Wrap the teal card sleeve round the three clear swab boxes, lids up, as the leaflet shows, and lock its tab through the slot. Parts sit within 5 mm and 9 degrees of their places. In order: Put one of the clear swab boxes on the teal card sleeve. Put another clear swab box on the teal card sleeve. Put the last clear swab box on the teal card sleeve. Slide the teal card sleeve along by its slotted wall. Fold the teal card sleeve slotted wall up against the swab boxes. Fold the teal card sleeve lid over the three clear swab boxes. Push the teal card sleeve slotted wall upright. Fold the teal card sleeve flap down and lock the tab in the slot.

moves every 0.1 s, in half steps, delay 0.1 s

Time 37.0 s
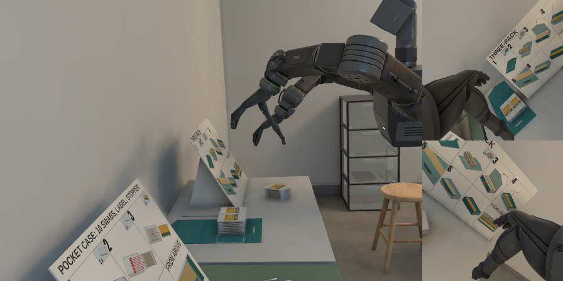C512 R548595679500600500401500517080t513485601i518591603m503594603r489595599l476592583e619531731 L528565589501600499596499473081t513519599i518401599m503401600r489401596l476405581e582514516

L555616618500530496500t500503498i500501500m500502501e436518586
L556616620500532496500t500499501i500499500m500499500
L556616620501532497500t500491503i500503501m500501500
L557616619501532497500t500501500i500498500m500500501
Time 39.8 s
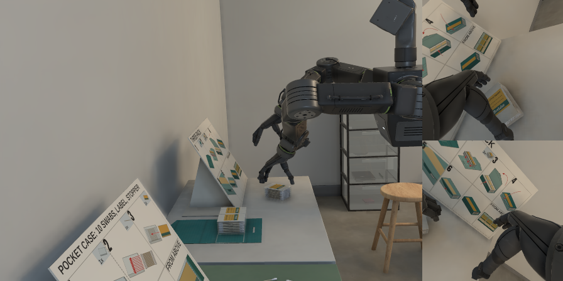C512 R548595679500600500401500517080t513485601i517591603m503594603r489595599l476592583e619532731 L549624638505600495575493435081t513518599i518403600m503403601r489403597l476405581e560542559

Ri500503498 L501532497
hold
Ri500502498 L502504499
hold
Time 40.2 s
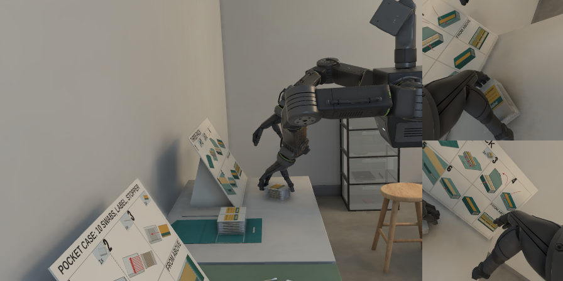C512 R548595679500600500401500517080t513485601i517591603m503594603r489595599l476592583e620532731 L549628638505600495575493435081t513518599i518403600m503403601r489403597l476405581e559544560

hold
Lt500497502i500502502m500503502r500501501l500508506
Lt500491504i500508504m500509504r500506504l501512508
Lt500488505i500513506m500513504r500510505l501513508
Lt500488504i500513504m500512502r500511503
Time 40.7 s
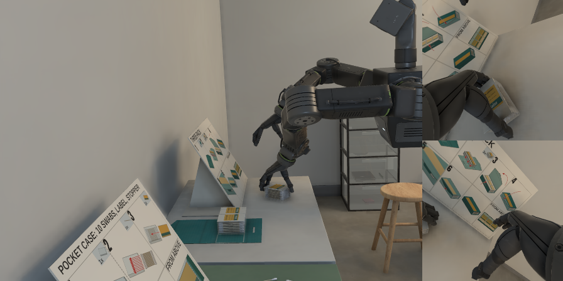C512 R548595679500600500401500517080t513485601i517590604m503594603r489595599l476592583e620532731 L549628639505600495575493435081t513511603i518410604m503411605r489408601l477416588e559544560

Lt500492502i500510502m500506501r500511501
Lt500504498i500496499m500505500r500506500l500499499
Lt500501500i500501501m500501500r500506500l500501500
Lt500494502i500506502m500501500l500499499
